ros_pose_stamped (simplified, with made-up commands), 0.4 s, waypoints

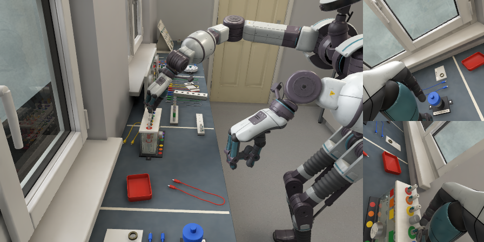R 889 87 183, 30 -10 -95, 49 87 6, 1, tips 21 43 153, 24 73 155, 9 55 83. L 525 626 308, 0 1 -100, -93 -38 0, 15, tips 22 -34 153, 23 -83 155, 9 -54 93. Base. Camera 643 1279 777, 8 -88 -48, -99 -11 4
right_pose: {position: {x: 0.8890, y: 0.0870, z: 0.1827}, orientation: {x: 0.255, y: 0.954, z: -0.009, w: 0.157}}
right_gripper: {position: 0.0007}
right_thumb: {thumb_x: 0.0215, thumb_y: 0.0428, thumb_z: 0.1530}
right_index: {index_x: 0.0241, index_y: 0.0729, index_z: 0.1550}
right_middle: {middle_x: 0.0090, middle_y: 0.0549, middle_z: 0.0833}
left_pose: {position: {x: 0.5248, y: 0.6258, z: 0.3075}, orientation: {x: -0.830, y: 0.558, z: 0.001, w: 0.003}}
left_gripper: {position: 0.0145}
left_thumb: {thumb_x: 0.0215, thumb_y: -0.0337, thumb_z: 0.1531}
left_index: {index_x: 0.0230, index_y: -0.0829, index_z: 0.1551}
left_middle: {middle_x: 0.0086, middle_y: -0.0543, middle_z: 0.0928}
base: {forward: 0.0000, left: 0.0000, turn_left: 0.000}

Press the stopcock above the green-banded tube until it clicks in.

right_gripper: {position: 0.0047}
right_thumb: {thumb_x: 0.0215, thumb_y: 0.0400, thumb_z: 0.1530}
right_index: {index_x: 0.0231, index_y: 0.0756, index_z: 0.1550}
right_middle: {middle_x: 0.0090, middle_y: 0.0539, middle_z: 0.0893}
left_gripper: {position: 0.0144}
left_thumb: {thumb_x: 0.0212, thumb_y: -0.0333, thumb_z: 0.1531}
left_index: {index_x: 0.0231, index_y: -0.0830, index_z: 0.1550}
left_middle: {middle_x: 0.0086, middle_y: -0.0542, middle_z: 0.0928}
base: {forward: 0.0001, left: 0.0000, turn_left: 0.000}
